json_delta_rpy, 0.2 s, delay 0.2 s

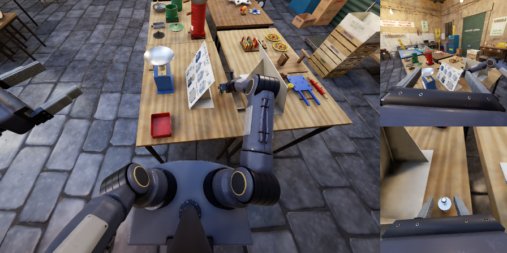R 763 -251 72, 66 15 -73, 23 -97 0, 50. L 267 308 584, 86 -51 -7, -51 -85 -12, 110. Base. Head 0 62. Camera 37 0 788, 47 0 -88, 0 -100 0

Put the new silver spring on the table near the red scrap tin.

{"right": {"position": {"x": 0.0, "y": -0.6, "z": -0.1}, "grip": 0.00}}
